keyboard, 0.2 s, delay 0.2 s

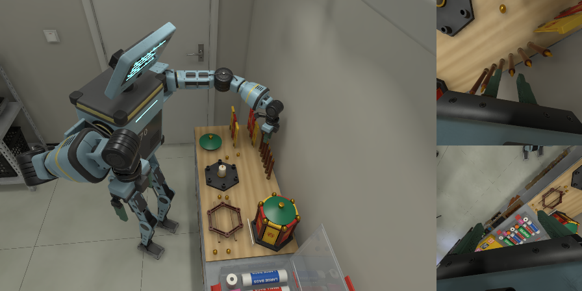R -200 680 438, 0 100 0, 39 0 92, 110. L 319 1066 1100, -1 100 0, 61 0 79, 32. Base. Camera 1273, 3 72 70, 100 -4 0

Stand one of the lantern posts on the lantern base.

-
